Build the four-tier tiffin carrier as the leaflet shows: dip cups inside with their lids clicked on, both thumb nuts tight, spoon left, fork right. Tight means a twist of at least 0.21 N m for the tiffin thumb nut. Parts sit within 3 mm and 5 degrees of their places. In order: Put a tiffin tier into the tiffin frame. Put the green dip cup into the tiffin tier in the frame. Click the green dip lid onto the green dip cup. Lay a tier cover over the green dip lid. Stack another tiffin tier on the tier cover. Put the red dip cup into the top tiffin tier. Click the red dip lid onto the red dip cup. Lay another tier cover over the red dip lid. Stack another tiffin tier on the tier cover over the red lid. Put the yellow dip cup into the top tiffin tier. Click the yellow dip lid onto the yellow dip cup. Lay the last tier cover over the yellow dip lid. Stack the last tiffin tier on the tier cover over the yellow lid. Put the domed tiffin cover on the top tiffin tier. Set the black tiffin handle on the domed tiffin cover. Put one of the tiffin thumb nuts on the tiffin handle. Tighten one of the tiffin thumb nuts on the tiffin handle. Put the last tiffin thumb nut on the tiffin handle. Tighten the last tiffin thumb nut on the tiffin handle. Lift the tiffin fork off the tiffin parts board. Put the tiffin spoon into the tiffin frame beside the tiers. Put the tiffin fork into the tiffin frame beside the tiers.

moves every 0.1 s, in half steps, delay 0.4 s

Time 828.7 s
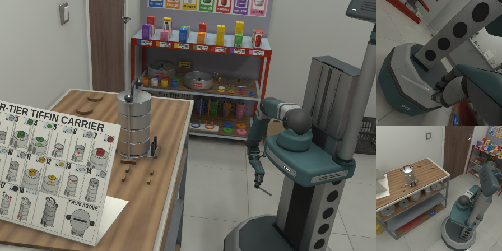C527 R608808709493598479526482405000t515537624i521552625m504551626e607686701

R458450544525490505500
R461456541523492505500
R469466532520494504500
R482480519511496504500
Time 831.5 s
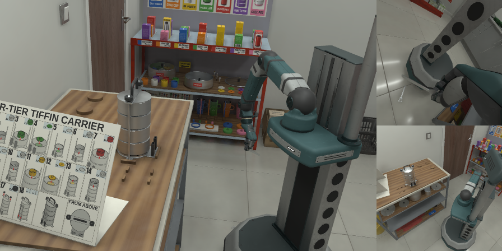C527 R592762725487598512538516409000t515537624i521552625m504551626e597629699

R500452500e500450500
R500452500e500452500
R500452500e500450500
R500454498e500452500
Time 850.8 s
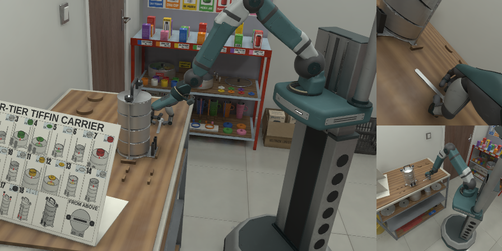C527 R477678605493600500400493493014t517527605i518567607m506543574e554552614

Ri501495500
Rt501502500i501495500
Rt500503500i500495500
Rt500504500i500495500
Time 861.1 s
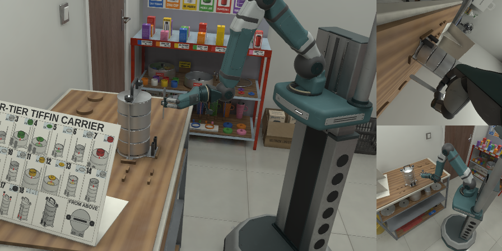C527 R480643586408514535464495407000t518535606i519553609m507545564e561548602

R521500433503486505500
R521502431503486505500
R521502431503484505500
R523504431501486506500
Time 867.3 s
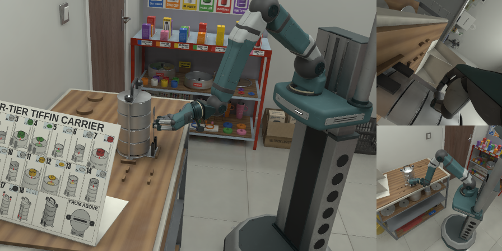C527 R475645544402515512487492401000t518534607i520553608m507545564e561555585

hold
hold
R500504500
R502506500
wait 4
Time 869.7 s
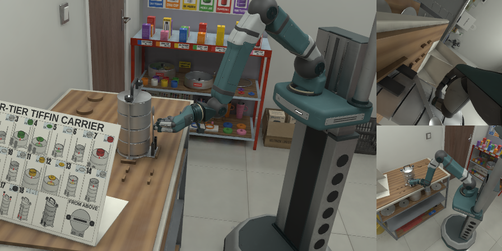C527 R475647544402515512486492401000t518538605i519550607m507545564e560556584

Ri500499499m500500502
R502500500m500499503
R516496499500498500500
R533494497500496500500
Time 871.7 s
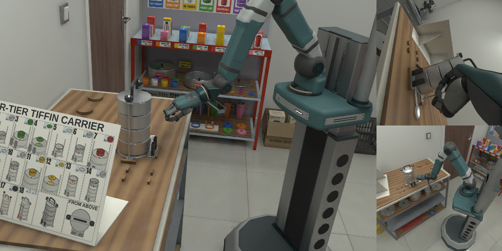C527 R486654568443582506433458439000t518538605i520550607m507543568e569542598

R495508525486516491500
hold
hold
hold
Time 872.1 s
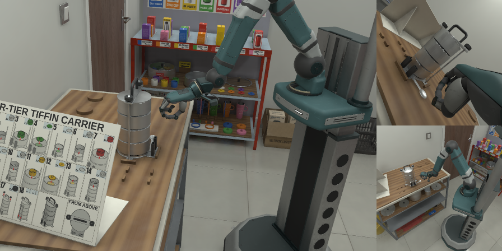C527 R485658580463593494411463473000t518538605i520550607m507543568e568542605

Rt502501501i499502502m500500501
Rt523513501i497519511m499500517
Rt539528495i498558511m497520547
Rt542542483i502578496m496571553
Rt524548471i509570480m497603521
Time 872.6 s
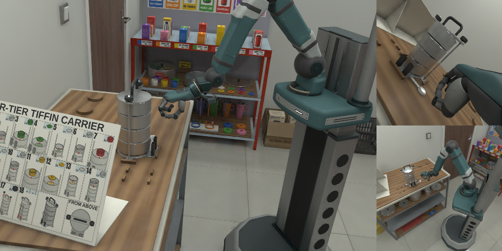C527 R484659582465593492409464479000t518538605i520550607m507543568e567542606

Rt503542471i509539478m500587492
Rt490528480i507515487m502544480
Rt491512492i501501499m502511492
Rt495495505i494478518m500481511
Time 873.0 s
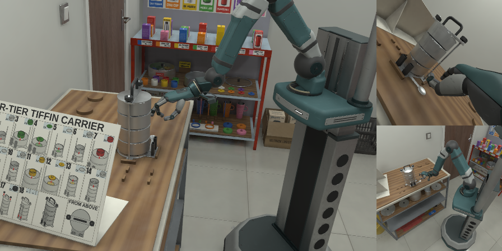C527 R484659582465593492409464479015t562569599i518617617m503582625e567542606

Rt494478512i491445529m500433515
Rt485464513i492419522m501403483
Rt473455503i498428508m502421458
Rt471461494m502461456
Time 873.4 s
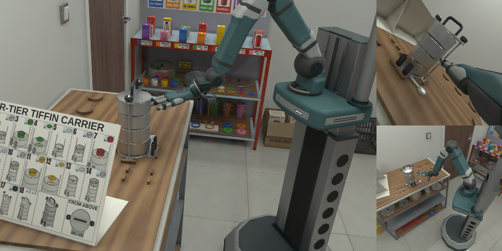C527 R484659582465593492409464479025t558603574i526640601m504647608e567542606

Rt479473494i501482496
Ri500495498m501497492
Rt496497498m500500494
R493504496t499499499
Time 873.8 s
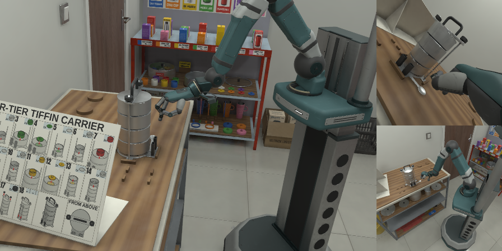C527 R484659582465593492409464479000t533558585i518554626m506545585e567542606

R478514489t499500499
R467524481500498500500
R462528477i499502501
R462526477500498500500t499501499i499502501
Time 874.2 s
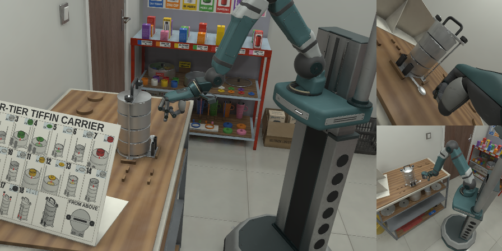C527 R484659582465593492409464479000t523544582i518547624m506543575e567542606

R466524478500498500500
R473518482500498500500
hold
hold
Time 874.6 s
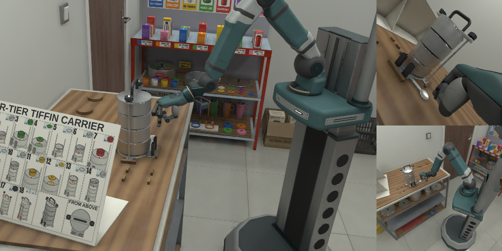C527 R476665578466593491409464477000t522544581i517547624m506544574e560548603

hold
R500500500
hold
hold
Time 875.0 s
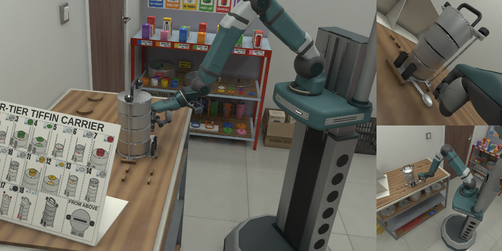C527 R473667576466593491410465476000t521544580i517547624m506544574e558551602

hold
R500514500
R500526498
R500530498
R500526498
R500518500
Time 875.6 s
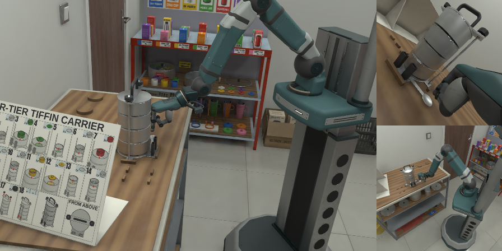C527 R473667576466593491410464476000t521544580i517547624m506544574e557552602

R500514500
hold
hold
hold
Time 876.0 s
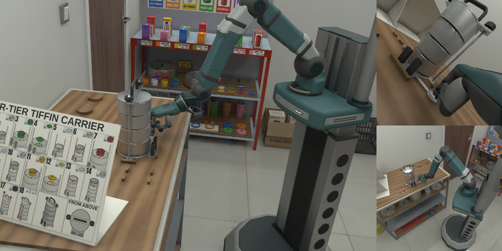C527 R473672575466593491410464476000t521544580i517547624m506544574e555555601

hold
Ri500501500
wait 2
R500506508i500503501
R499506516500502498500
R499506522500504498500i499503501
R499506522500504500500
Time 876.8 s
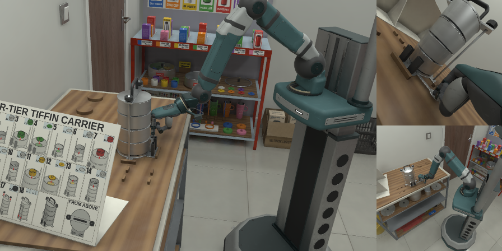C527 R473673575465593490410464476000t521544580i517547624m506544574e554556601

R500506520500504500500i499501500
R498506520
R497506522500504498500
R499506522500504498500
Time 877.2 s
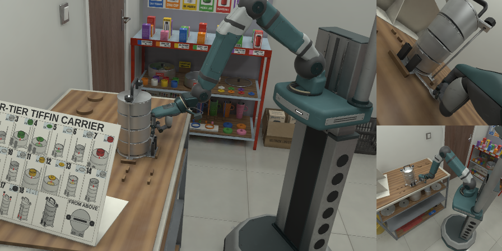C527 R473673578465593491409464478000t521544580i517548625m506544574e554555602

R501506523i499503501
R500506520500504500500
R499506514
hold
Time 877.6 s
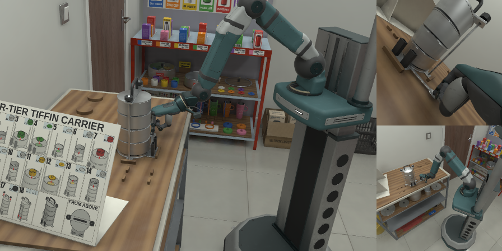C527 R472673581465593492409464480000t521544580i517547624m506544574e553555604

R499506504502500498500
Ri500499500
hold
Ri500498499
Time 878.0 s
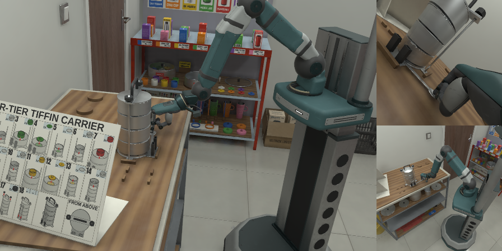C527 R472673585465593492408464483000t521544580i517550625m506544574e553555605

hold
hold
R501506513500502498500
R502506521500504498500
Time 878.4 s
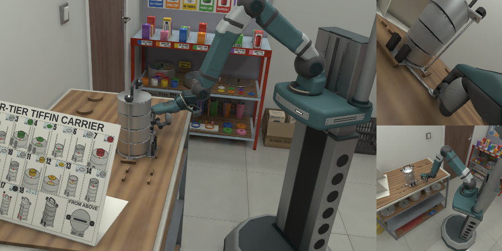C527 R472673585465593493408464482000t521544580i517550625m506544574e553555605

R501506525500504500500i500497499
R501504525500504500500
R501504525500504498500i500496499
R500504527500504498500i501495499
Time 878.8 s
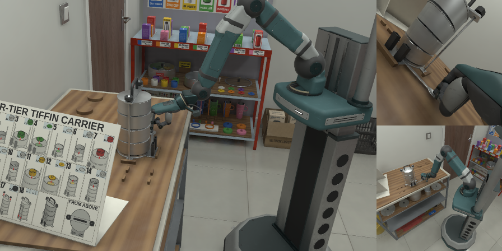C527 R472673586465593493408464483000t521544580i517550625m506544574e553555605

R500504527500504500500
R500504527500504500500i500498499
R503504525500504498500
R503502525500504498500i500499500
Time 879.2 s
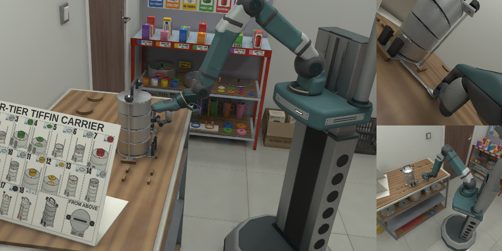C527 R472673592465593494408464486000t521544580i517547624m506544574e553555608

R501500525500504500500i500498499
R500496520500504500500
R500488510i500499500
R498476498500500500500
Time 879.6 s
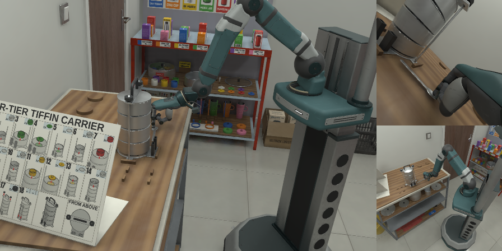C527 R472673596465593495407464489000t521544580i518546624m506544574e553554610

R498462481500496500500i500502501
R497456469500494500500i500502501
R496454462500492500500i500503501
R495458464500492500500
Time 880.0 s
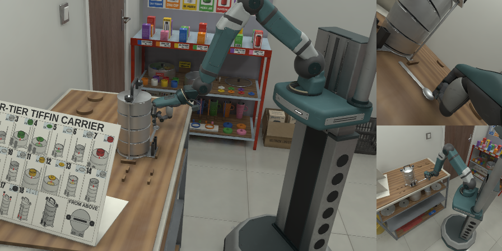C527 R472672599465593496407464491000t521544580i518545623m506544574e554553611

R497474477
R498490489
hold
hold
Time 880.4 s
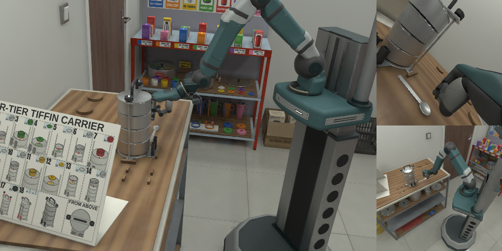C527 R472663592465593495408464487000t521544580i518547624m506544574e559548610

hold
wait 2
R516516510500502500500
R533532517
R542542523500502500500
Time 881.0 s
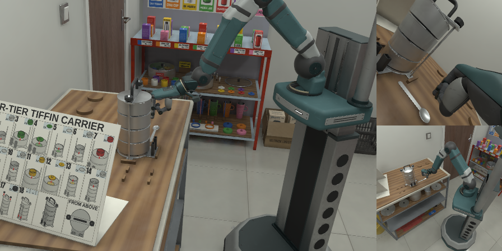C527 R471661590465593494408464485000t521544580i518546624m506544574e561546609

R541544521500502500500
R527538516500502500500
R514530509
R501520504
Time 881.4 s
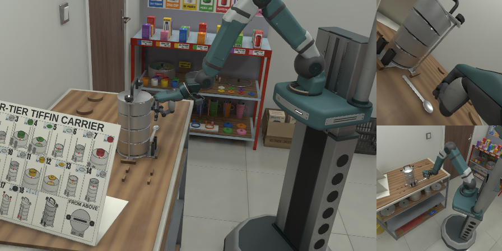C527 R476665593465593495408464486000t521544580i518546624m506544574e560547609

R493514503
R485506501
R481502502500500500500
R481500502
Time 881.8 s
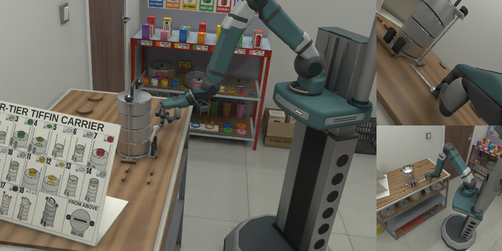C527 R480672595465593495407464488000t521544580i518546624m506544574e556551610

R484500501
R484500501
R484500501500502500500
R483498503
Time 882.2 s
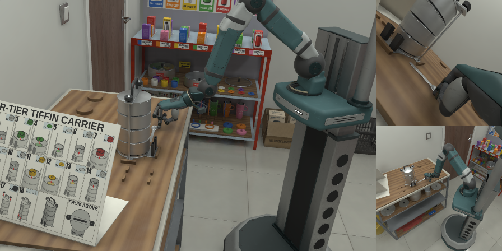C527 R477673596465593496407464488000t521544580i518546624m506544574e554553610

R485496501
R497490495500500500500
R504478489500498500500
R504462480500496500500
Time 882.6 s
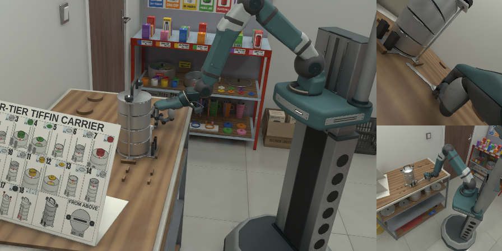C527 R474673596465593496407464488000t521544580i518546624m506544574e554554610

R502450474500494500500
R498448469500494500500
R498452471500494500500
R498470481
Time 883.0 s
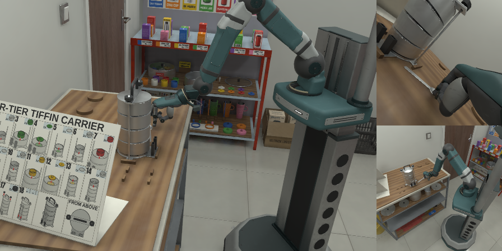C527 R473669594465593495407464487000t521544580i518546624m506544574e556551609

hold
hold
hold
hold
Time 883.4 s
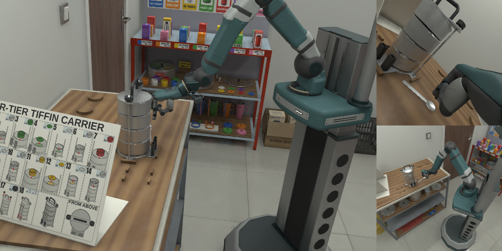C527 R473660589465593494408464484000t521544580i518546624m506544574e561546608

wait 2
Rt500500502i499505501
Rt499498518i498516504
Rt497481539i497537505
Rt494458541i497547501
Rt495447526i499542497
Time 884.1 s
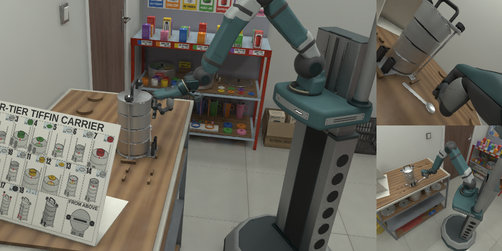C527 R473660588465593494408464484000t521544580i518547624m506544574e562545608

Rt497459507i500525496
Rt500481499i501513497
Rt500493498i500507498
hold
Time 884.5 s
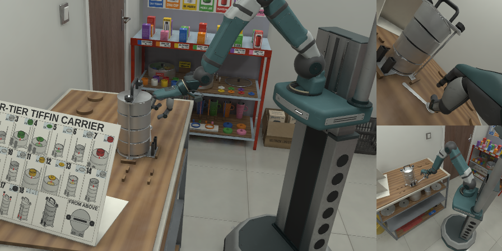C527 R473660588465593494408464484043t516509625i515590628m506544574e562545608

Ri500503499
Rt500501500i500499500
R498504500501500496500t500515501i500488501
R495510497502500492500t500516499i500489502
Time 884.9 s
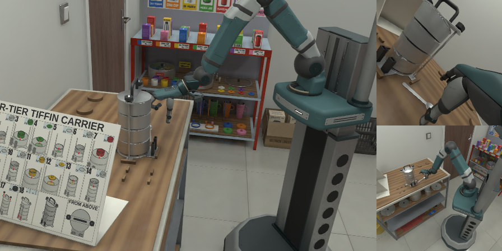C527 R473660588465593494408464484070t515489623i515604624m506544574e562545608

R491516496502500490500t500515496i500486495
R491516496502500490500t500511489i500488489
R493516496503500488500t500511484i500487483
R491516496503500488500t501511487i501489487
R491518496503500488500t501513492i501489493
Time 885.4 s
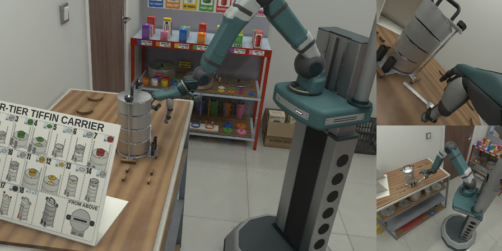C527 R473661588467594494407467483055t515500624i515595625m506544574e562546608

R491516496503500488500t501511497i502490498
R493516496503500488500t501505499i501494499
R493516496503500488500t500501500i501495500
R491516496503500488500t500499500
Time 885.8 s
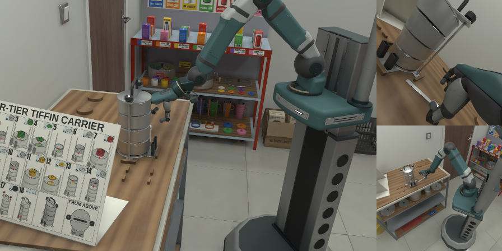C527 R471665587475597496405475483031t516515609i515579610m506544574e559548607

R491518496503500488500
R490518498502500490500t500501500
R490516498502500490500t500502499i500497499m500500499
R494512499502500492500t500502500i500500499m500500501
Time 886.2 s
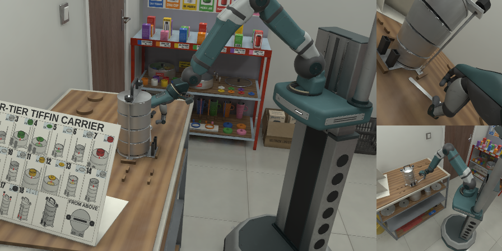C527 R470668587483599497403483482018t517524607i517569608m506544574e557550607

Rt500502500m500500501
Rm500500501
hold
hold
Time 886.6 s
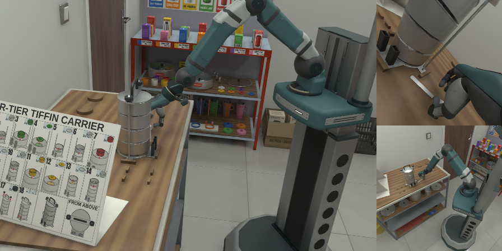C527 R468672586491600498402491482016t517524607i518567608m506544574e554553606

hold
hold
hold
hold
R500518500
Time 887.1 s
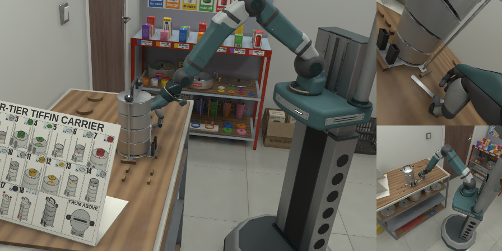C527 R468672586493600499402493482014t517526607i518567607m506544574e554554606

R500532498
R500534498
R500524500
hold
R500508500i500500501
hold
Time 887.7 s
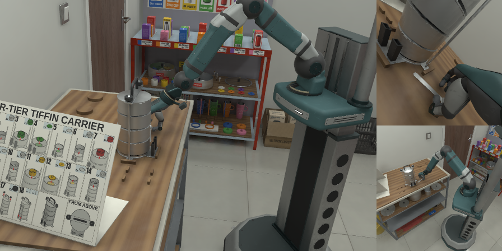C527 R468677586493600499402493481014t517526607i518567607m506544574e552557605

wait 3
R498506500500500500500t501498502
hold
hold
R500508500t501498502
hold
